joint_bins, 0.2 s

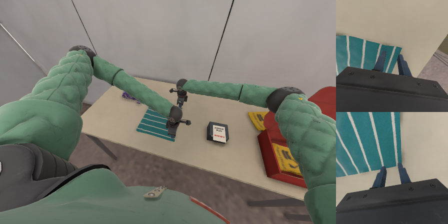R joints 79 14 -101 86 79 -76 -19, 770 116 48, 0 0 -100, 100 5 0, 32. L joints 89 38 -122 129 67 -65 9, 509 104 49, 0 -1 -100, -100 -5 0, 32. Torso joints 755. Base. Head 17 49. Camera 140 26 711, 62 19 -76, 30 -96 0

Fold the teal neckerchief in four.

125 127 127 126 126 130 127 75 124 127 127 125 124 130 128 74 128 128 128 128 128 128
